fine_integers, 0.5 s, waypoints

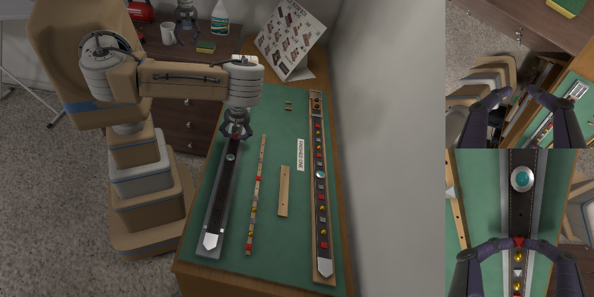R 380 -205 41, 0 0 -100, -87 49 -1, 13, tips 0 -17 130, 0 13 130. L 308 236 213, 0 0 -100, 100 1 0, 25, tips 0 21 146, 0 -20 147. Base. Camera 102 -813 757, 23 61 -76, 95 -31 4
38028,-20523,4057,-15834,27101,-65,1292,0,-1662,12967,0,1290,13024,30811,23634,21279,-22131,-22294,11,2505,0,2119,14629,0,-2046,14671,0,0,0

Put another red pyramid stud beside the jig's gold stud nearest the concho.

37935,-20539,3296,-15838,27110,-11,0,0,-1406,12840,0,809,12816,30807,23634,21281,-22133,-22297,14,2486,0,2127,14628,0,-2036,14702,-1,0,4
